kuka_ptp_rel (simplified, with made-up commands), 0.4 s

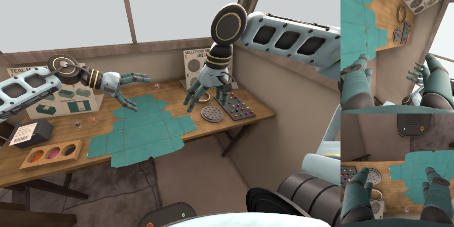R joints 134 57 -109 114 119 -98 -35, 396 -222 1084, 0 0 -100, 0 100 0, 112, tips 19 -66 131, 19 66 131, -19 66 131, -19 -66 131. L joints 96 42 -87 91 -45 54 -41, 518 0 1079, 3 -84 -54, 17 -53 83, 112, tips 19 66 131, 19 -66 131, -19 -66 131, -19 66 131. Torso joints 650. Base. Camera 131 -21 1350, 66 -18 -73, -26 -97 0

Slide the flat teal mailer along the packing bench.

R: PTP_REL {A1 -0.10, A2 0.11, A3 -0.08, A4 0.19, A5 -0.14, A6 0.16, A7 0.04}
L: PTP_REL {A1 -16.05, A2 4.61, A3 10.75, A4 6.04, A5 23.60, A6 -38.77, A7 1.32}
SET_torso({t1 1.4})
